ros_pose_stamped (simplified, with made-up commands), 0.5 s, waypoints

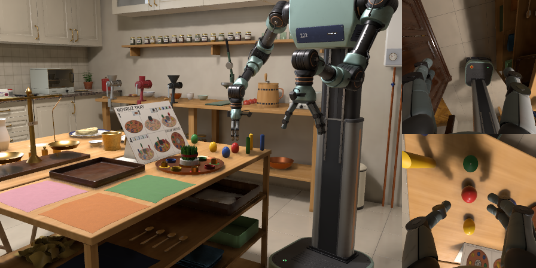R 178 -429 852, 0 0 -100, 80 60 0, 68, tips 0 -43 146, 12 42 147, -12 42 147. L 512 175 1007, 0 0 -100, 0 -100 0, 126, tips 0 75 145, 12 -74 147, -12 -74 147. Base. Camera 1692 907 1226, -68 -72 -18, -73 69 0
right_pose: {position: {x: 0.1783, y: -0.4286, z: 0.8522}, orientation: {x: -0.448, y: -0.894, z: 0.001, w: 0.000}}
right_gripper: {position: 0.0677}
right_thumb: {thumb_x: 0.0000, thumb_y: -0.0428, thumb_z: 0.1456}
right_index: {index_x: 0.0115, index_y: 0.0419, index_z: 0.1466}
right_middle: {middle_x: -0.0115, middle_y: 0.0420, middle_z: 0.1467}
left_pose: {position: {x: 0.5117, y: 0.1753, z: 1.0065}, orientation: {x: -1.000, y: 0.000, z: 0.001, w: 0.001}}
left_gripper: {position: 0.1261}
left_thumb: {thumb_x: 0.0000, thumb_y: 0.0751, thumb_z: 0.1454}
left_index: {index_x: 0.0115, index_y: -0.0741, index_z: 0.1465}
left_middle: {middle_x: -0.0115, middle_y: -0.0741, middle_z: 0.1465}
base: {forward: 0.0000, left: 0.0000, turn_left: 0.000}

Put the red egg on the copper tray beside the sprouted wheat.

right_pose: {position: {x: 0.1808, y: -0.4294, z: 0.8133}, orientation: {x: -0.448, y: -0.894, z: 0.001, w: 0.000}}
right_gripper: {position: 0.0620}
right_thumb: {thumb_x: 0.0000, thumb_y: -0.0379, thumb_z: 0.1457}
right_index: {index_x: 0.0115, index_y: 0.0381, index_z: 0.1467}
right_middle: {middle_x: -0.0115, middle_y: 0.0382, middle_z: 0.1467}
left_pose: {position: {x: 0.5115, y: 0.1753, z: 1.0066}, orientation: {x: -1.000, y: 0.000, z: 0.001, w: 0.000}}
base: {forward: -0.0002, left: 0.0000, turn_left: 0.000}
